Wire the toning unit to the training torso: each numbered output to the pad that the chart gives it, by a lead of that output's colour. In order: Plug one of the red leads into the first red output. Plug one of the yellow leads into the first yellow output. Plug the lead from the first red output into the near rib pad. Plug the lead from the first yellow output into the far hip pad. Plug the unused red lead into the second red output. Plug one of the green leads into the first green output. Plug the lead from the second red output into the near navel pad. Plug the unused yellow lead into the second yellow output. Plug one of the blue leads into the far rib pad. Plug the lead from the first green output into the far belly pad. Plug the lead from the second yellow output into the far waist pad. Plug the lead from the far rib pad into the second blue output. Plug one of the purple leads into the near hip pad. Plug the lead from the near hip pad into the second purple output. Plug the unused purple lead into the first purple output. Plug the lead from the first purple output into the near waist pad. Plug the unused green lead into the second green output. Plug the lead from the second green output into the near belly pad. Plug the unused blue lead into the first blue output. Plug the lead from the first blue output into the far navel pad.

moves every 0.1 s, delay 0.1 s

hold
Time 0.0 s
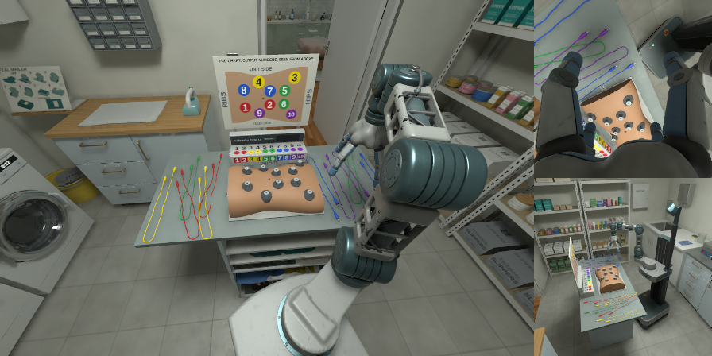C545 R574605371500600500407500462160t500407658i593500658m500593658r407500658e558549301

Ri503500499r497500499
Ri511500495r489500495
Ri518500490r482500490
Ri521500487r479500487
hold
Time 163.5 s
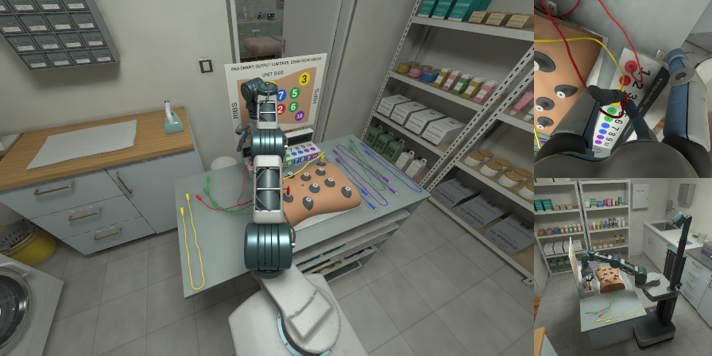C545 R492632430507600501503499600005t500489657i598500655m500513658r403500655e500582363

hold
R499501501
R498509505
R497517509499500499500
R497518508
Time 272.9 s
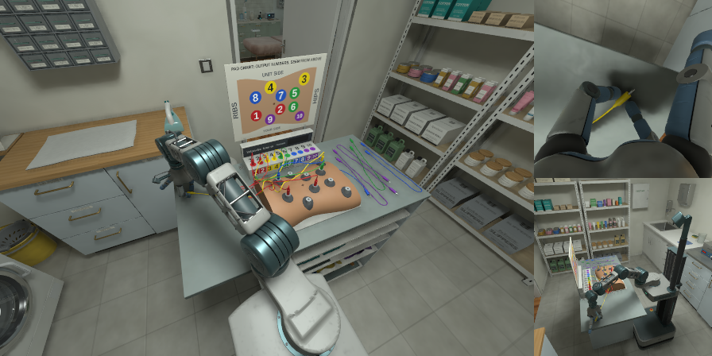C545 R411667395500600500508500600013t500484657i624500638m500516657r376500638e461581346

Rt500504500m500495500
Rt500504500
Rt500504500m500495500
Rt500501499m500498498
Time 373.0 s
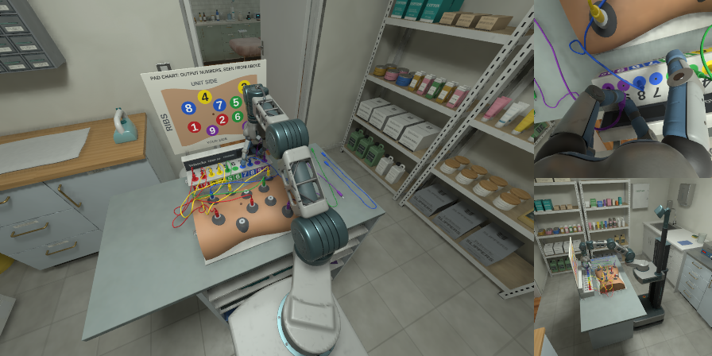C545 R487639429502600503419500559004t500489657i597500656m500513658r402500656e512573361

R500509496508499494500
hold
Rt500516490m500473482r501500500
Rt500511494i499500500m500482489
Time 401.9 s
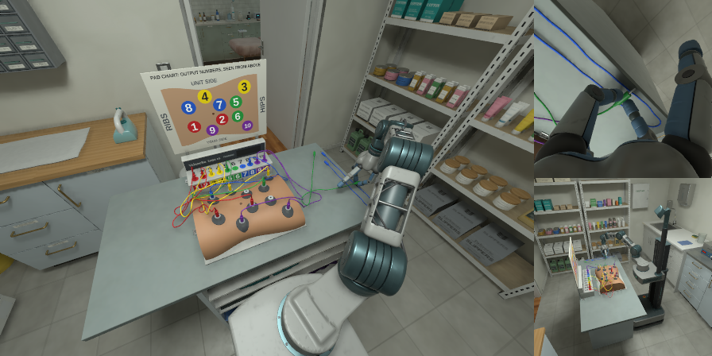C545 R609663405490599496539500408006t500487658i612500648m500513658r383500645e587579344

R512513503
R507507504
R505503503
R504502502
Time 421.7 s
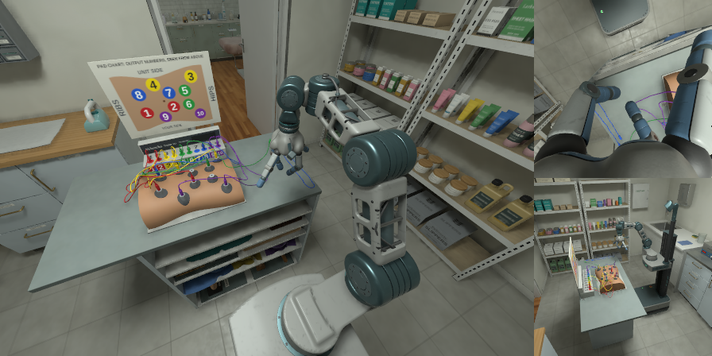C545 R516614376500600500427500569018t500481657i624500638m500519658r375500638e551558326

B563500500
B558500500
B553500500
B546500500
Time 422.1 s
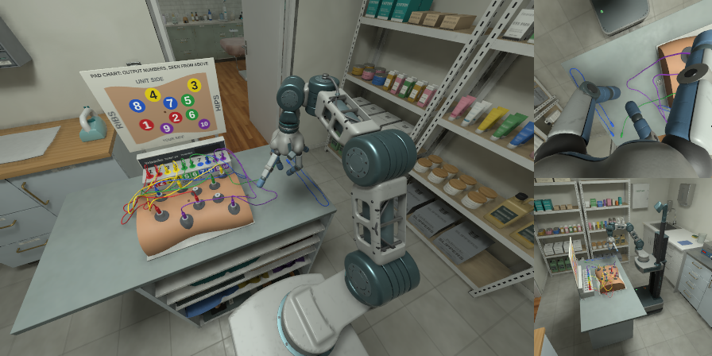C545 R516614376500600500427500569018t500481657i624500638m500519658r375500638e551558325

B538500500
B529500500
B520500500
B510500500
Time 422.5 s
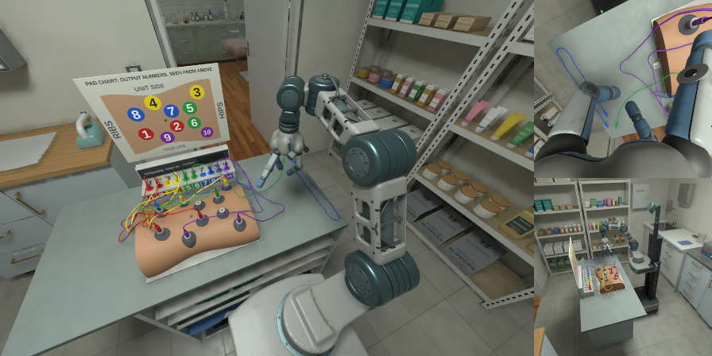C545 R516615376500600500427500569018t500481657i624500638m500519658r375500638e552558323

hold
hold
hold
hold
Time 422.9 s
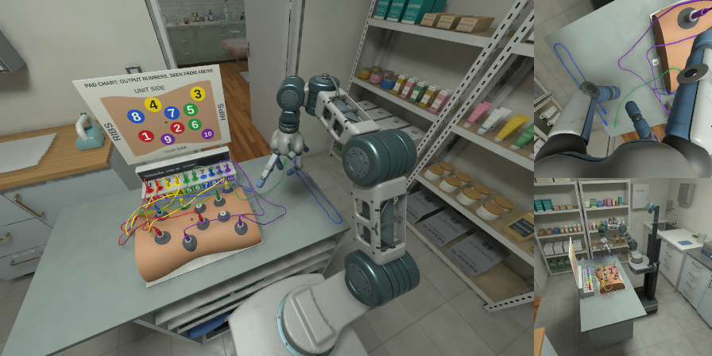C545 R516614376500600500427500569018t500481657i624500638m500519658r375500638e552558322

R501504509500509500500
R502509518500520500500
R503514528500529500500
R504516533500534500500
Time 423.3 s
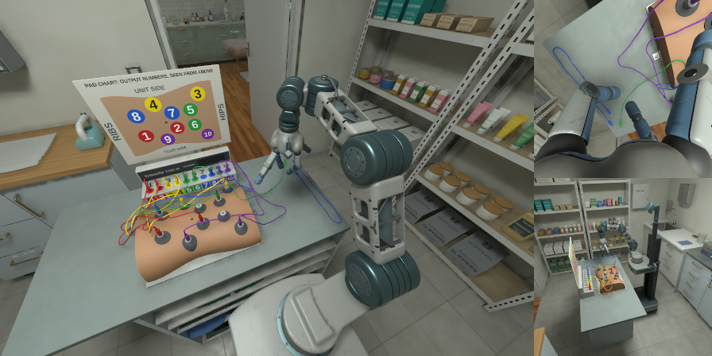C545 R516617381500600499442500582018t500481657i624500638m500519658r375500638e551561327

R504516534501537500500
R503516535501537500500
R504516535501537500500
R503517536501537500500
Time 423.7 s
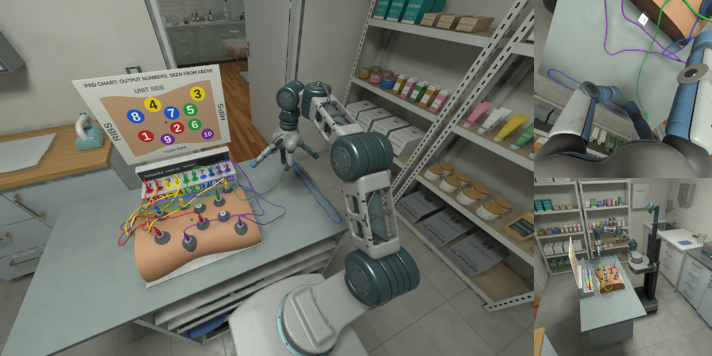C545 R518624396500600499493501600018t500481657i624500638m500519658r375500638e549568336

R503517536501537500500
R503516535501537500500
R503516535501538500500
R503516536501538499500
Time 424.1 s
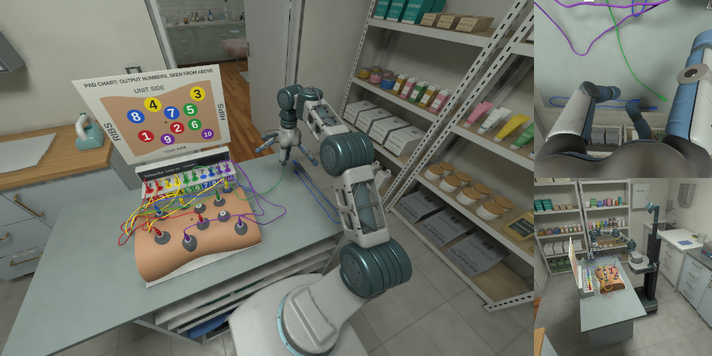C545 R519632411499600499546501589018t500481657i624500638m500519658r375500638e546574347

R503516536501537499500
R503516536501537500500
R503516536501537500500
R503516537501537500500
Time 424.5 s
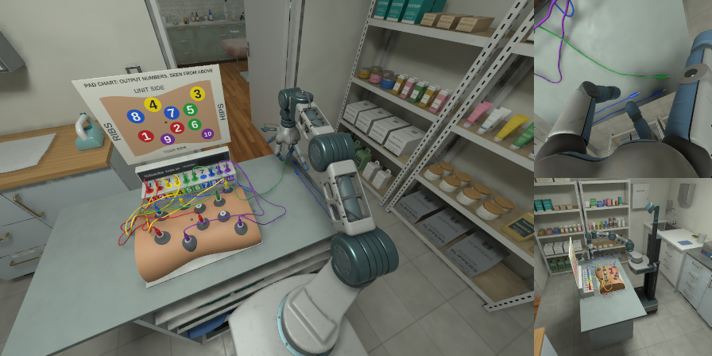C545 R521639426500600499586500550018t500481657i624500638m500519658r375500638e540582359

R503517536501536500500e484505528
R503517534501535500500e483496524
R502513526501529500500e483502520
R501510520501521500500e487512515
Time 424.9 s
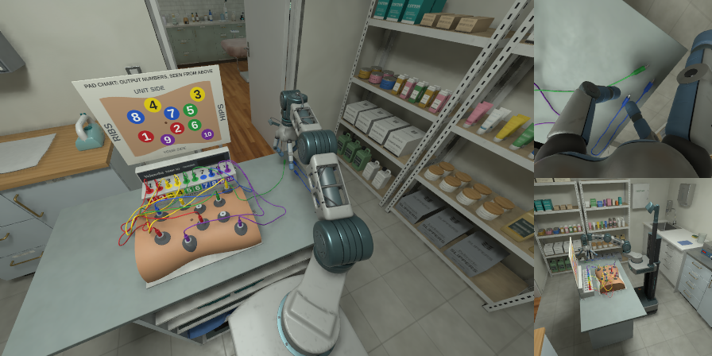C545 R523646440500600499600500500018t500481657i624500638m500519658r375500638e534586370

R501504512501511500500
R500501504501504500500
hold
hold
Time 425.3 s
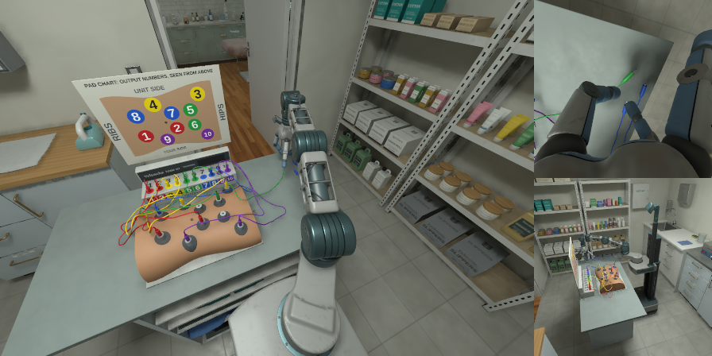C545 R523648444500600500599500485018t500481657i624500638m500519658r375500638e532588373

R500515507501499500500
R500530512
R501535512500499500500
R501530510
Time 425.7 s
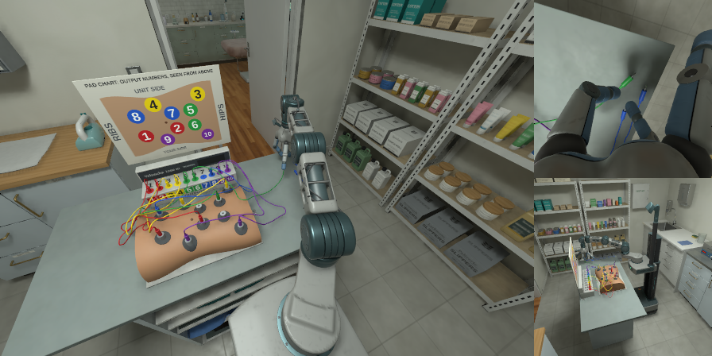C545 R523656447500600500599500486018t500481657i624500638m500519658r375500638e531594376

R501525506
R500521503
R500512500
hold
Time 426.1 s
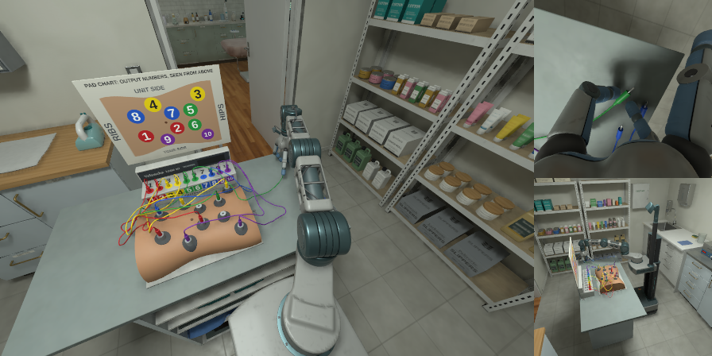C545 R524666449500600500599500487018t500481657i624500638m500518657r375500638e530598377

Rm500501500
hold
Rt500505500m500496500
hold
Rt500505500m500495500
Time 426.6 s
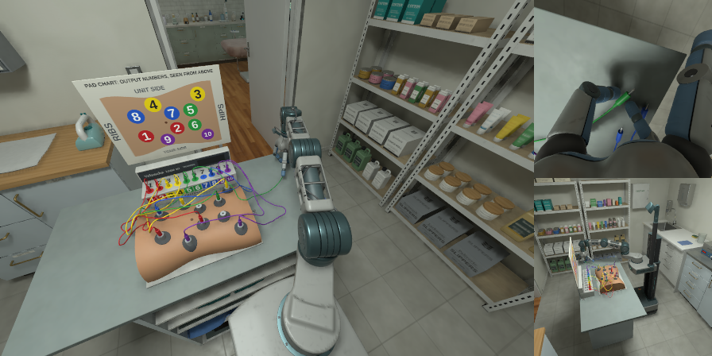C545 R523666449500600501599500487014t500484657i624500638m500517657r375500638e530598377

Rt500505500m500495500
Rt500505500m500495500
Rt500501499m500499499
Rt500502498i498500502m500495497r502500502
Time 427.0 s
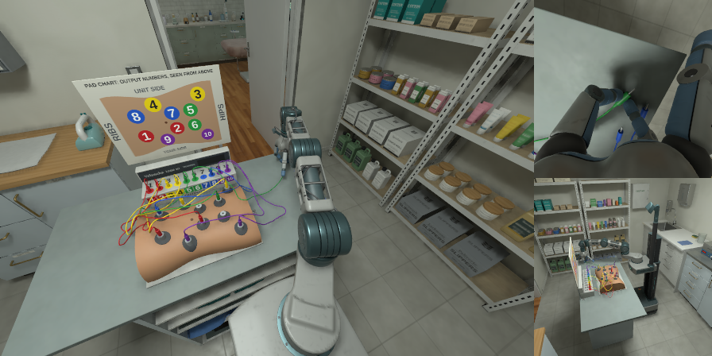C545 R523666449500600501599500487006t500488658i624500638m500514658r375500638e530598377

Ri496500504r505500504
Rt500504499i495500504m500494498r505500505
Ri496500504m500495498r505500505
Ri496500503r506500505
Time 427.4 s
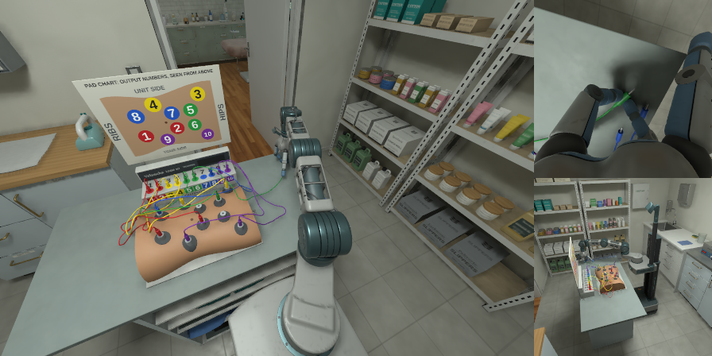C545 R523666449500600501599500487006t500488657i620500642m500513657r380500642e530598377

Ri495500504r503500502
hold
Ri496500503r502500501
R500498500r505500503
